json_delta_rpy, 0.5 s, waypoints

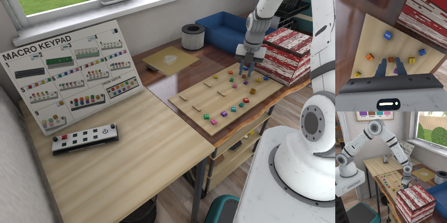R 306 -484 34, 0 -1 -100, -99 -12 0, 26. Base. Camera 202 366 577, 37 -61 -70, -87 -49 -4

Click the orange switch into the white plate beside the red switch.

{"arm": {"position": {"x": 0.2, "y": -0.1, "z": -6.4}, "rotation": {"roll": -0.1, "pitch": 0.0, "yaw": 0.0}, "grip": 0.00}, "base": {"forward": 0.1, "left": 0.0, "turn_left": 0.0}}
